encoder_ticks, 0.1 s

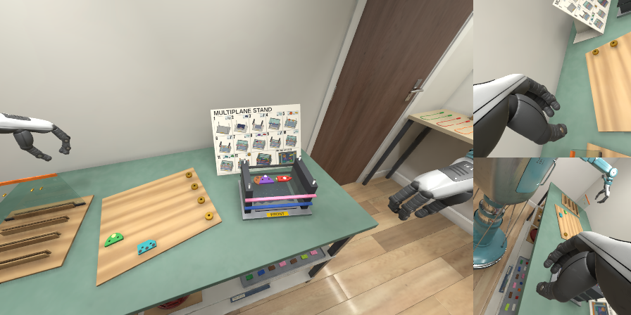R joints 83 82 -68 102 125 -87 -71, 383 -369 232, 0 0 -100, -3 100 0, 26, tips 16 26 125, 24 67 126, 6 68 126. L joints 109 79 -92 66 107 -70 -40, 499 578 257, -1 7 -100, -92 40 3, 24, tips 15 -28 124, 23 -67 125, 7 -65 125. Torso joints 312. Base. Head 4 39. Camera 152 6 558, 77 6 -63, 7 -100 0
2994,2982,1276,3203,3470,1061,1241,26,16,26,125,24,67,126,6,68,126,3287,2942,1004,2796,3267,1251,1596,24,15,-28,124,23,-67,125,7,-65,125,312,0,0,2048,2095,2496

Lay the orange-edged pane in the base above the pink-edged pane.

2994,2981,1276,3203,3470,1060,1241,26,16,26,125,24,67,126,6,68,126,3275,2945,1002,2752,3192,1296,1687,21,15,-29,124,23,-65,125,7,-65,125,312,0,0,2048,2096,2497
